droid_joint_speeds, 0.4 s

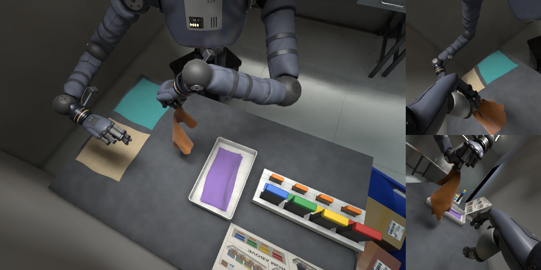R joints 2 47 4 97 -71 69 110, 473 -294 194, 21 45 -87, 36 79 50, 50, tips 15 14 125, 23 79 125, 6 79 125, -10 40 66, -22 39 60. L joints 61 10 -55 103 85 -91 -31, 389 -81 303, 0 0 -100, 39 92 0, 0, tips 16 -39 123, 24 -51 126, 5 -49 125, -10 -43 56, -22 -42 51. Torso joints 796. Base. Camera 820 72 891, -47 -9 -88, -7 100 -6

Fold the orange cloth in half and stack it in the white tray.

[-0.12, -0.02, 0.09, 0.02, 0.11, -0.04, 0.14, 0.47, 0.000, 0.000, 0.000, 0.000, 0.000, 0.000, 0.000, 0.000, 0.000, 0.000, 0.000, 0.000, 0.000, 0.000, 0.000, -0.04, 0.06, 0.04, 0.06, -0.06, 0.07, 0.19, 1.00, 0.000, 0.000, 0.000, 0.000, 0.000, 0.000, 0.000, 0.000, 0.000, 0.000, 0.000, 0.000, 0.000, 0.000, 0.000, 0.000, 0.000, 0.000, 0.000]
